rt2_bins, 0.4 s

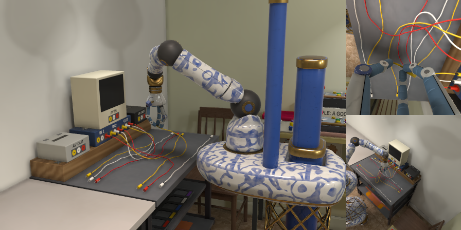R 510 -165 145, 0 0 -100, 91 -43 0, 18, tips 0 -34 147, 8 3 145, -8 3 145. Base. Camera -211 1329 608, 38 -89 -25, -92 -39 -2

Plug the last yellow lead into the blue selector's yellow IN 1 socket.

0 155 183 126 124 120 183 251 128 128 128 128 128 128 128 128 128 128 128 128
